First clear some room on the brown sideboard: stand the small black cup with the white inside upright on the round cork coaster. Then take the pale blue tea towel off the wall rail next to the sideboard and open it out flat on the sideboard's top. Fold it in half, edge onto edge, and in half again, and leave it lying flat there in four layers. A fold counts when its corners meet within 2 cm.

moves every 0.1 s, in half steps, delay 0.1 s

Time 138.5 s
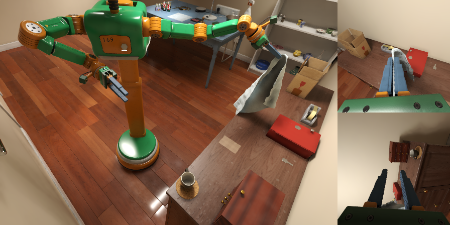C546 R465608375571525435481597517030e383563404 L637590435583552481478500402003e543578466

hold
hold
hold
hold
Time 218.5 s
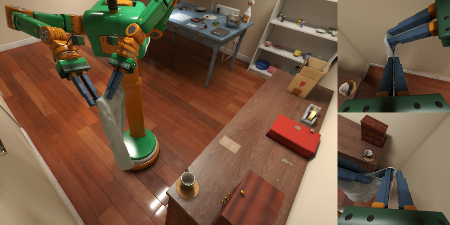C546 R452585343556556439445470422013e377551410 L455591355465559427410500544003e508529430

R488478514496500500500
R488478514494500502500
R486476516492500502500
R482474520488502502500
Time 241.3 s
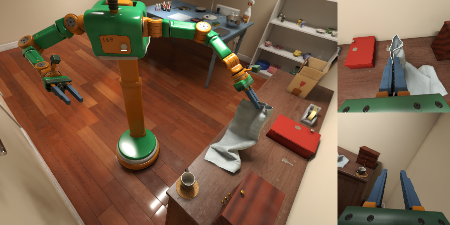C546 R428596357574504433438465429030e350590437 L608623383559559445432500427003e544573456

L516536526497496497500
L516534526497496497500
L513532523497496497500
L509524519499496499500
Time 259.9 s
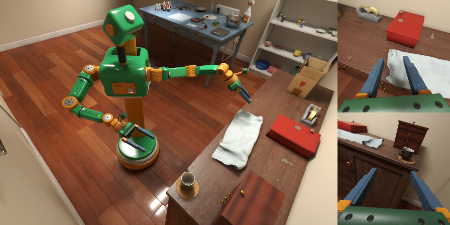C546 R490668363589519458460487409080e389649403 L624652428574559467469487406045e542638475

R580508512512490499500
R582510511512490499500
R577508511510490501500
R570506511509490499500
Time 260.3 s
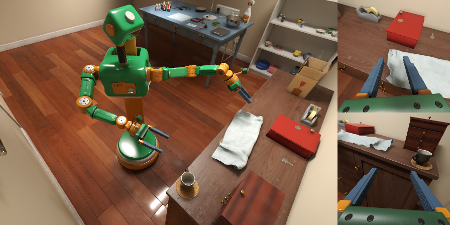C546 R509671365592523467468495406080e407646403 L624652428574559467469487406045e542638475

R556504508509494499500
R536504507506496498500
R518500505
hold
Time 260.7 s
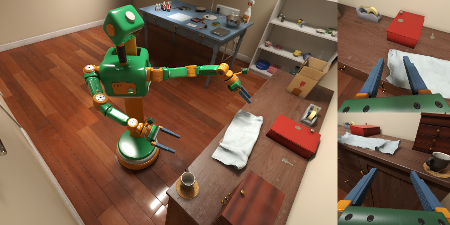C546 R522672366593524474473500404080e423645408 L624652428574559467469487406045e542638475

R498498504500500500500
hold
hold
hold
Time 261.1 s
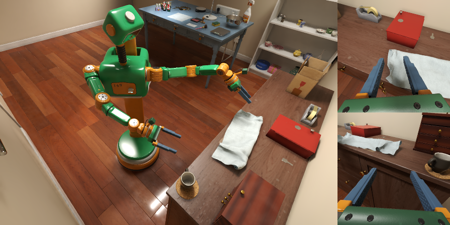C546 R523672366594524474473500404080e424645408 L624652428574559467469487406045e542638475

hold
R495498503
hold
R497498502
hold
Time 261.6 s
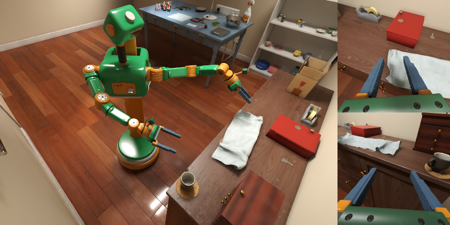C546 R523672366593524474473500404080e424645408 L624652428574559467469487406045e542638475

hold
L490500492500502500503
L480502480500504500511
L464506464502508499500
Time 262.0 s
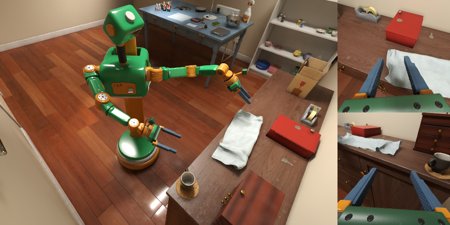C546 R523672366594524474473500404080e424645408 L623652426574559467468487406056e542638475

L453508447503514498510
L442510435503516498500
L438512428503518498509
L437514427502518499500
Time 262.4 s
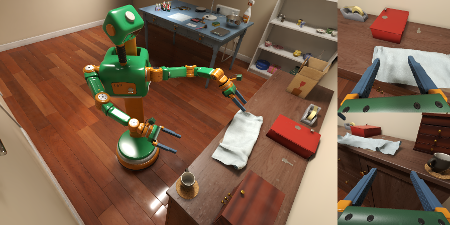C546 R523672366594524474473500404080e424645408 L613654414572558461459490409075e541638476

L437514427503518501504
L438514428504518499500
L440514427504516499500
L441514429504516502500
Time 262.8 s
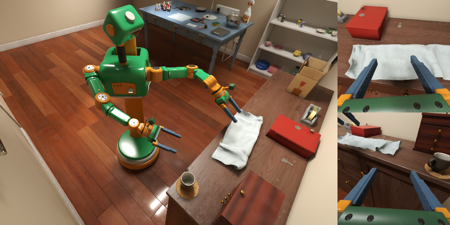C546 R523672366593524474473500404080e424645408 L599657397567558454448494415079e543637473

L444514429504516502500
L445516431506516501500
L446516433506516501500
L446516433507514503500
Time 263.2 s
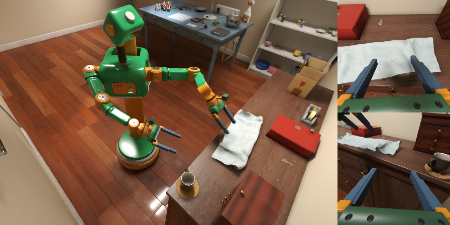C546 R523672366593524474473500404080e424645408 L588661382562561450439497421079e544635463

L446514433507514503500
L451514437504514502500
L456512445503512501500e490492456
L467508462503508501500e491492468
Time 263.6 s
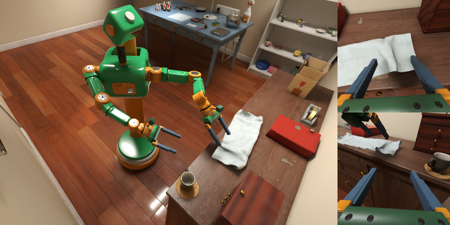C546 R523672366593524474473500404080e424645408 L577665367556564447431500427079e544634451

L478502478501506502500e495496477
L489500491e496498491
hold
hold
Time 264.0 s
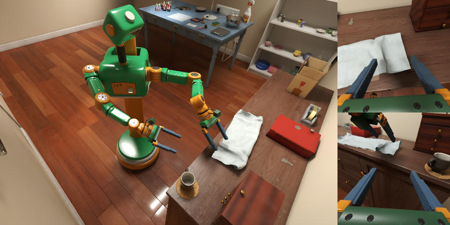C546 R523672366594524474473500404080e424645408 L573666362553565446429500430079e542633445

hold
L502502496500502500492
L510508486500502500471
L518512476501504502500
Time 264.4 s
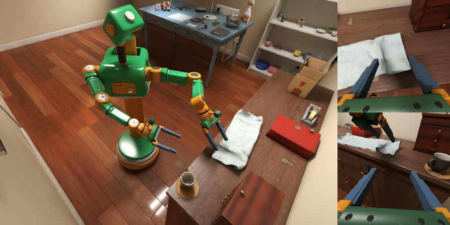C546 R523672366594524474473500404080e424645408 L574666361553565445428500430062e542633445

L522518468504504502478
L526520466504504502500
L526520466502504503490
L520522472501504502500
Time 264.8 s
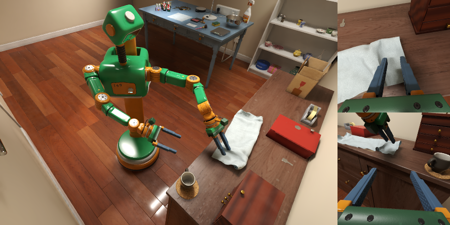C546 R523672366593524474473500404080e424645408 L580671353549568446426500433021e540633438

L514522481500504500500
L508524490500502500500
L503524498
L499520503
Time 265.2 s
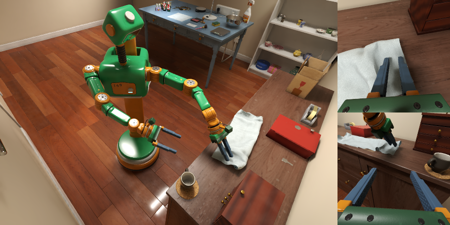C546 R523672366593524474473500404080e424645408 L583677349547569446425500434020e536634430

L497512502
L497506502
hold
hold
